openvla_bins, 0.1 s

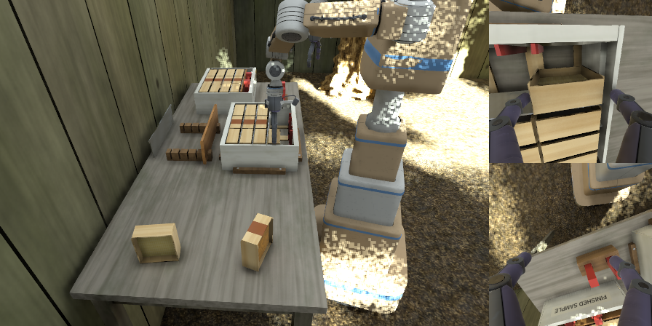R 333 -494 1508, 4 81 58, -49 52 -70, 111, tips 0 -64 146, 0 64 146. L 113 -109 1186, 2 92 40, -9 40 -91, 112, tips 0 64 146, 0 -65 146. Base. Camera 728, -4 -81 -58

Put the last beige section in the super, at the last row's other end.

128 128 128 128 128 128 225 128 128 128 128 128 128 128 120 123 137 129 127 223 128 128 128 128 128 128 128 128 128
